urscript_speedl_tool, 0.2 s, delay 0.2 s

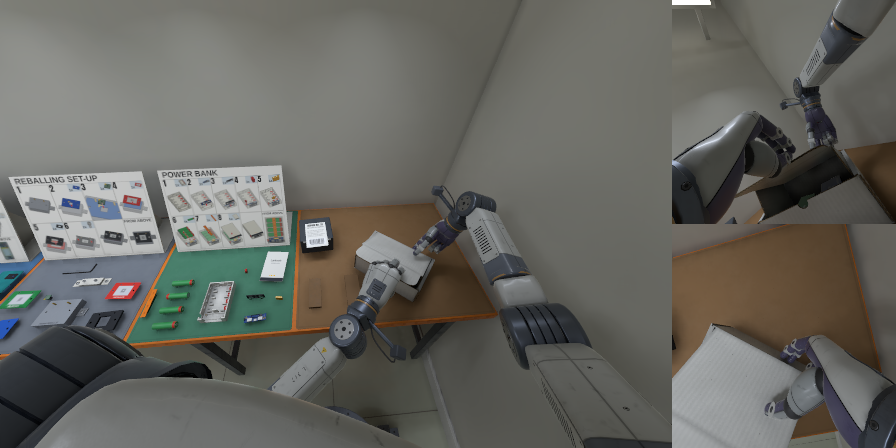R 268 594 448, -66 66 -37, 35 70 62, 74, tips 14 3 125, 24 91 126, 6 92 125, -10 40 66, -22 39 60. L 167 528 329, 49 53 69, -30 85 -43, 0, tips 15 -45 122, 25 -51 126, 5 -50 125, -10 -41 60, -21 -40 54. Base. Camera 692, 0 72 69, 100 0 0

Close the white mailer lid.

speedl(in_tool([0.002, 0.006, -0.008, -0.03, -0.01, -0.01]), a=5) # right
rq_move(58) # right
set_thumb([0.000, 0.000, 0.000]) # right
set_index([0.000, 0.000, 0.000]) # right
set_middle([0.000, 0.000, 0.000]) # right
set_ring([0.000, 0.000, 0.000]) # right
set_little([0.000, 0.000, 0.000]) # right
speedl(in_tool([-0.002, 0.045, 0.058, 0.25, 0.00, 0.00]), a=5) # left
rq_move(255) # left
set_thumb([0.000, 0.000, 0.000]) # left
set_index([0.000, 0.000, 0.000]) # left
set_middle([0.000, 0.000, 0.000]) # left
set_ring([0.000, 0.000, 0.000]) # left
set_little([0.000, 0.000, 0.000]) # left
set_base([0.000, 0.000, 0.00])
